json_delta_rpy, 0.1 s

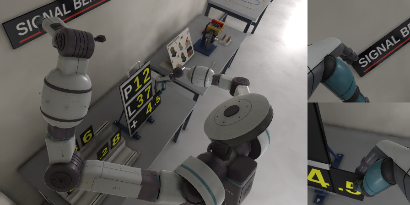R 743 -361 174, -25 41 -88, 96 19 -19, 0, tips 22 47 153, 30 67 155, 6 68 154. L 717 338 962, 49 0 -87, -87 0 -49, 119, tips 21 14 152, 30 -130 154, 6 -130 154. Camera -5 595 1511, 40 -50 -77, -68 -73 11

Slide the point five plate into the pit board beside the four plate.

{"right": {"position": {"x": -0.7, "y": 2.8, "z": -0.3}}}
